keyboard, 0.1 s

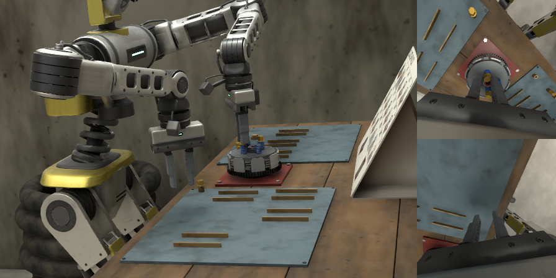R -99 409 1437, 0 100 0, -97 0 -23, 28. L 46 372 1630, 0 100 0, -20 0 98, 21. Base. Camera 471, -2 22 98, 99 10 0

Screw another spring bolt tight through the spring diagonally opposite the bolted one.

L> q5
